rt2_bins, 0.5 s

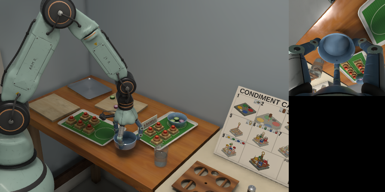R 305 -220 878, 1 -1 -100, 94 33 0, 84, tips 0 -53 146, 44 26 146, -40 23 146. Base. Camera -535 -900 1663, 72 51 -48, 59 -81 3

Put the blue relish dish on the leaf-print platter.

0 154 205 131 128 129 128 131 128 128 128 128 128 128 128 128 128 128 128 128
